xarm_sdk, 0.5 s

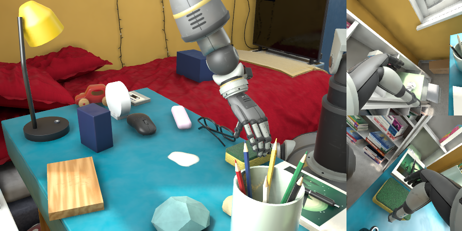R 327 -290 48, 0 0 -100, 71 70 0, 81, tips 13 -8 104, 18 87 105, 3 88 105, -10 88 102, -24 86 87. L 593 -72 304, 0 0 -100, -100 0 0, 81, tips 13 10 103, 18 -89 104, 3 -90 105, -11 -90 102, -24 -88 86. Camera 1091 -329 449, -90 -17 -41, -18 98 -1
right.set_servo_cartesian([327.0, -290.4, 47.8, -179.9, -0.1, 134.7])
right.set_gripper_position(850)
right.move_thumb(12.7, -7.9, 103.9)
right.move_index(17.7, 86.8, 104.9)
right.move_middle(3.3, 87.6, 105.2)
right.move_ring(-10.5, 87.6, 102.2)
right.move_little(-23.7, 86.3, 86.7)
left.set_servo_cartesian([593.2, -71.5, 303.7, -180.0, 0.0, -89.9])
left.set_gripper_position(850)
left.move_thumb(12.7, 10.3, 103.3)
left.move_index(17.7, -89.0, 104.3)
left.move_middle(3.4, -89.5, 105.3)
left.move_ring(-10.5, -90.1, 102.1)
left.move_little(-23.6, -87.9, 85.7)

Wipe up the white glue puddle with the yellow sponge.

right.set_servo_cartesian([328.0, -290.3, 20.8, -179.9, -0.1, 135.2])
right.set_gripper_position(737)
right.move_thumb(12.8, 2.6, 105.3)
right.move_index(17.6, 80.2, 105.7)
right.move_middle(3.3, 83.8, 105.2)
right.move_ring(-10.4, 79.6, 102.2)
right.move_little(-22.8, 80.7, 90.0)
left.set_servo_cartesian([593.0, -71.6, 303.7, -180.0, 0.0, -89.9])
